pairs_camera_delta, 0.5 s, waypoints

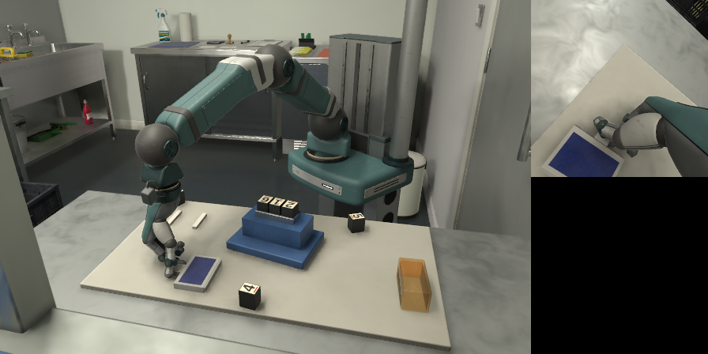R -160 166 809, 58 80 13, -74 45 51, 0, tips 57 50 113, 20 44 119, 6 33 87. Base. Camera 1321, -2 -91 -41

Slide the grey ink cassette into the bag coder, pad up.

position x=+0 y=-18 z=-9 rotation rx=+0.0 ry=+0.1 rz=+0.0 thumb thumb_x=-9 thumb_y=+7 thumb_z=+0 index index_x=+0 index_y=-2 index_z=-1 middle middle_x=+0 middle_y=+0 middle_z=+0 | base forward=+0 left=+0 turn_left=+0.0
